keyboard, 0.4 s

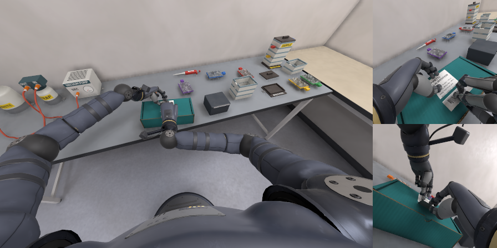R -100 476 437, -7 71 70, -7 -71 70, 2, tips 15 34 124, 23 49 125, 6 53 125, -10 43 56, -22 42 51. L -128 488 508, 50 87 1, -21 14 -97, 24, tips 15 -28 124, 24 -67 125, 6 -67 125, -10 -40 66, -21 -39 59. Base. Camera 585, 0 81 59, 100 0 0

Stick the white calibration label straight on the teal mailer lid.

R> d1 r5 s8 z53 thumb 1 -31 -1 index 0 22 0 middle 0 20 0 ring 0 -3 8 little 0 -2 5 L> f1 i4 z5 thumb 0 1 1
